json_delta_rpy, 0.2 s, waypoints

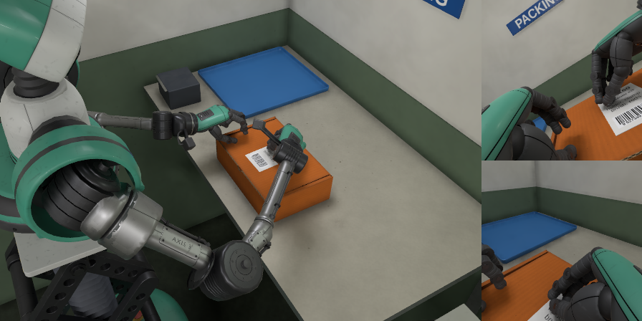R 536 23 101, -11 63 -77, 89 41 20, 0, tips 16 40 124, 24 49 125, 5 42 120, -10 42 60, -22 40 55. L 471 100 105, 60 -11 -79, -80 -4 -60, 22, tips 16 -30 124, 24 -67 125, 6 -67 125, -10 -40 66, -22 -39 60. Base. Camera -5 -806 957, 35 65 -68, 88 -48 -1

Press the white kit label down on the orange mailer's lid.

{"right": {"position": {"x": 5.7, "y": -38.4, "z": -5.9}, "rotation": {"roll": -0.5, "pitch": 0.1, "yaw": 0.0}, "thumb": {"thumb_x": -1.2, "thumb_y": 4.4, "thumb_z": -1.6}, "index": {"index_x": -0.8, "index_y": -1.9, "index_z": -0.4}, "middle": {"middle_x": 0.4, "middle_y": 6.7, "middle_z": 4.4}, "ring": {"ring_x": -0.2, "ring_y": -0.3, "ring_z": -0.3}, "little": {"little_x": 1.5, "little_y": -0.9, "little_z": 0.5}}, "left": {"position": {"x": 0.6, "y": -0.2, "z": -4.1}, "rotation": {"roll": 0.0, "pitch": 0.0, "yaw": 0.1}, "grip": 0.41, "thumb": {"thumb_x": -3.2, "thumb_y": 16.7, "thumb_z": 1.0}, "index": {"index_x": 0.0, "index_y": 0.3, "index_z": 0.0}, "middle": {"middle_x": 0.0, "middle_y": -0.3, "middle_z": 0.1}, "ring": {"ring_x": -0.1, "ring_y": 0.9, "ring_z": -0.4}, "little": {"little_x": 0.7, "little_y": 0.0, "little_z": -1.6}}, "base": {"forward": 0.1, "left": -0.2, "turn_left": -0.1}}
